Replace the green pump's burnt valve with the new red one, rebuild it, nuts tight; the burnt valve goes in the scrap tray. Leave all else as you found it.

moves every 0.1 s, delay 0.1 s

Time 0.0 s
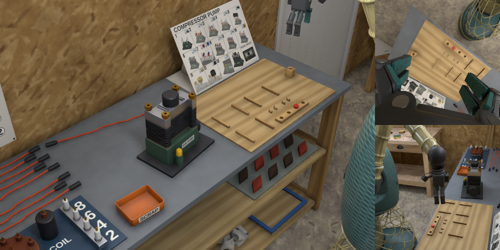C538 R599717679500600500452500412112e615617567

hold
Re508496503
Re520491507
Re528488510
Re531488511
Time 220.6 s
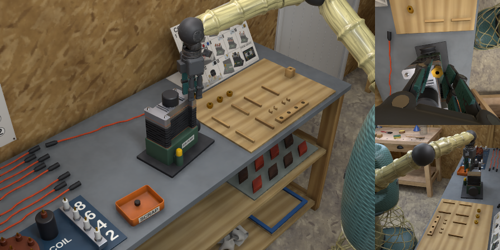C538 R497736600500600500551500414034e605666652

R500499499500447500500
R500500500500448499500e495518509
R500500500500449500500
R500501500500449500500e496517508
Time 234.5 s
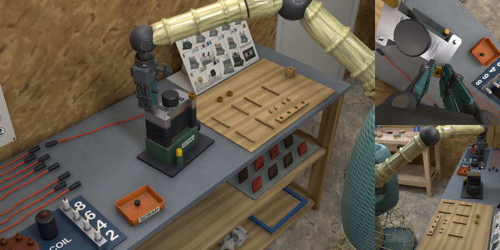C538 R460735584499600499449499414022e577660611

R500502500500555500500
R500502500500555500500
R500502499500555499500e499489476
R500502499501554499500
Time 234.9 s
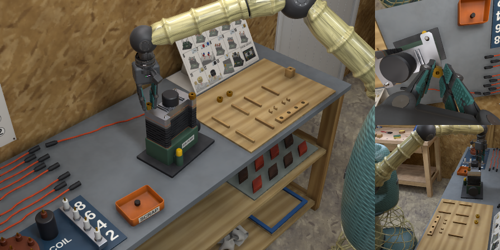C538 R460735584499600499402499480022e577654602

R500501499501554500500e499490475
R500501499501552500500
R500501500500547500500
R500501500500539500500
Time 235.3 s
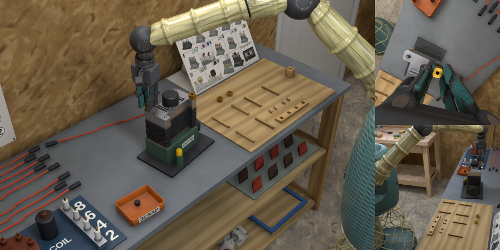C538 R460736584500600499418500557022e577650592

R499501499501529500500e498498485
R499501499501518500500
R499501500500508500500
hold
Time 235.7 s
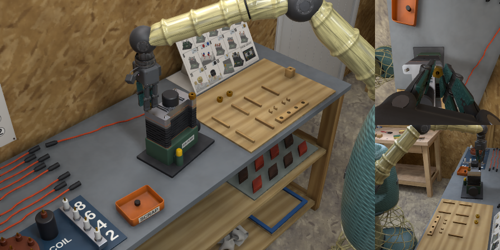C538 R460736584500600500445500583022e577648585

hold
R500501500500499500512
hold
hold
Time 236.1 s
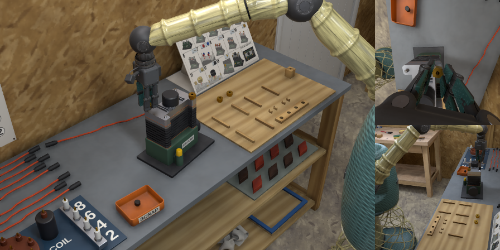C538 R460736584500600500445500584031e577648585

hold
R500499499500497500500
R500500499500485500500
R500500500500470500500
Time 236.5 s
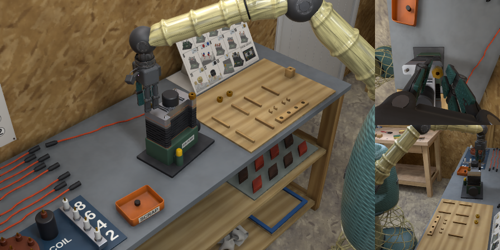C538 R460736584500600500441500581034e577648585

R500500501500456500500e500506523
R500500500500446500500
R500501500500443500500
R500500499500443500500e499512528
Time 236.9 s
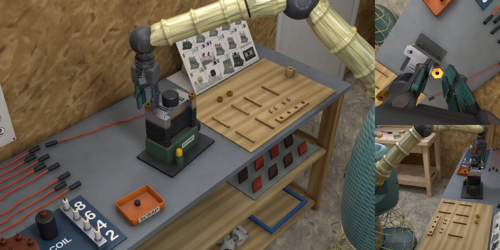C538 R460736584500600500403500523034e577650594

R500500499500443499500
R500500501500444499500
R500501500500445500500e499514523
R500500499499446500500
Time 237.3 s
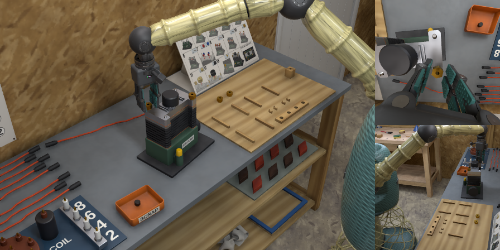C538 R460736584500600500419500441034e577655604

R500501501499446499500
R500501500500445500500e498515519
R500501499500445500500
R501500500500445500500e497515516
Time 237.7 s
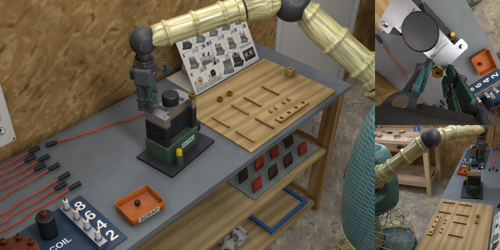C538 R460736584500600500490500401034e576662613

R500500500500446500500
R500501499500447500500e497515514
R500500499500447500500
R500500500500448499500e497515511
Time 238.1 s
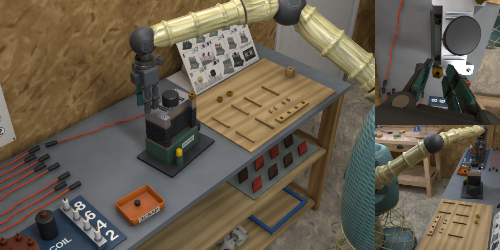C538 R460736584500600500566500425034e575668620

R500500499500448499500
R500501499500448500500e497514510
R500500500500448500500
R501500500500447500500e497514509
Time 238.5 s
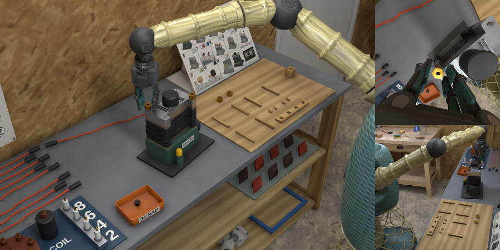C538 R460736584500600500600500495034e574674624

R500500499500447500500
R500501500500450499500
R500500500500454499500e497513506
R500500499500463500500
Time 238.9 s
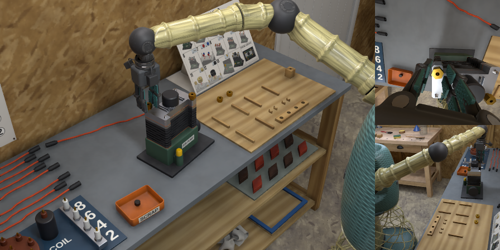C538 R460736584500600500575500566034e573679627

R500501500500473500466
R500500500500484500500
hold
hold
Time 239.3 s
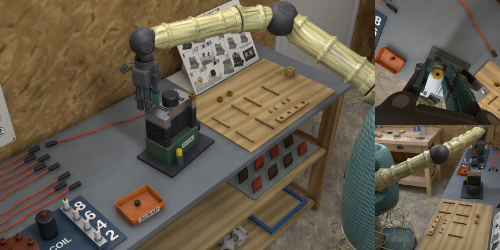C538 R460736584500600500547500588034e572683629

hold
hold
hold
hold
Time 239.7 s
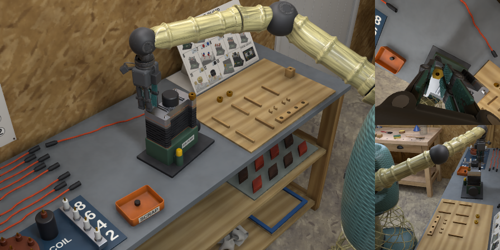C538 R460736584500600500547500588022e572683629

R500499500500501500500
R500499500500512500500
R500499500500526500500e501496498
R500499499500539500500
R500499499500548501500e502489495
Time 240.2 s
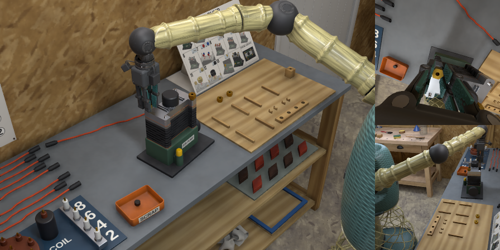C538 R460736584500600500569500572022e572682629

R500499499500552501500
R500499499500553500500e502487492
R500499499501553500500
R500499499501553500500e502487491
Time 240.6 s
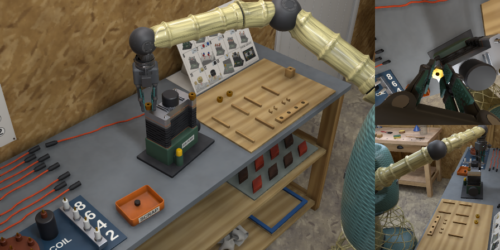C538 R460737584500600499600500501022e573677626

R500499499500553500500
R500499500500553500500e502487490
R500499499501553500500
R500499499501552500500e502486487
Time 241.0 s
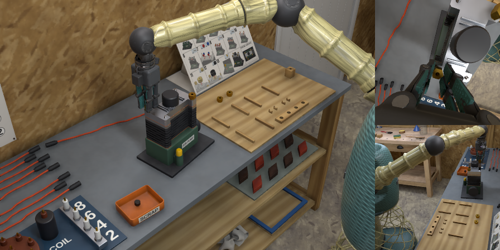C538 R460737584500600499570500429022e575671622

R500499499501553500500
R500499499501554500500e502486485
R499499499501555500500
R499498499500556500500
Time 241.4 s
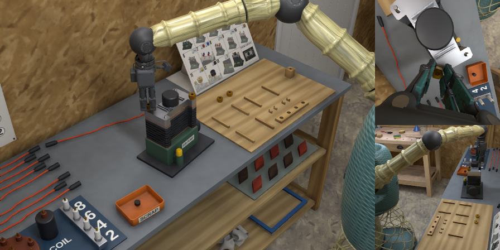C538 R460737584500600500496500400022e576665616

R500498499501556500500e502485482
R500498499501555500500
R500498499500555500500
R499498499501555500500e501487478
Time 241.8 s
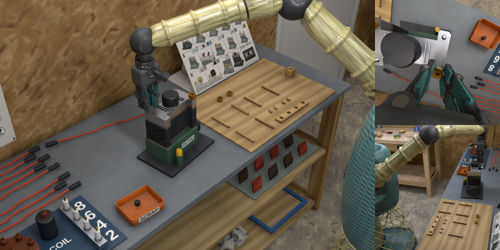C538 R460737584500600499422500437022e576658608

R499498499501555500500
R499498499500556501500
R499498499501556501500e501489475
R499498499501555500500
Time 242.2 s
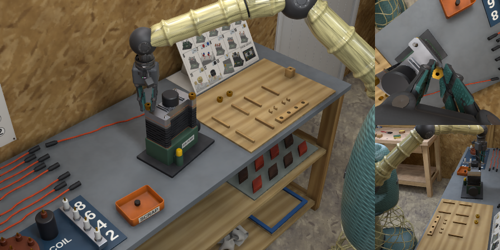C538 R460737584500600499401500517022e577652598

R499498499500553500500
R499498499501549501500e500492475
R499497499501542500500
R499497499500531500500
